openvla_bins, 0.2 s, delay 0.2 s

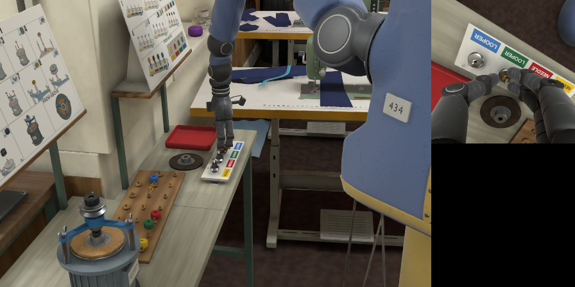R 24 -5 1999, 4 89 44, 21 43 -88, 14, tips 0 -18 177, 15 17 178, -15 19 178. Base. Camera 936, -4 -90 -44

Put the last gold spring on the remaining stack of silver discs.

128 125 127 128 128 128 29 128 128 128 128 128 128 128 128 128 128 128 128
